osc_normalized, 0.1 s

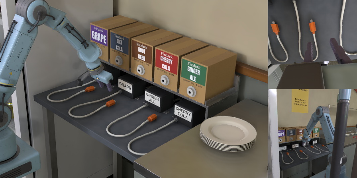R 579 -10 123, 39 2 -92, 5 -100 0, 44. Base. Camera -558 -1386 992, 62 64 -45, 72 -69 2

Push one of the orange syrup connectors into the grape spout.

[0.052, 0.030, -0.096, 0.008, -0.012, -0.003, -0.22, 0.000, 0.000, 0.000]
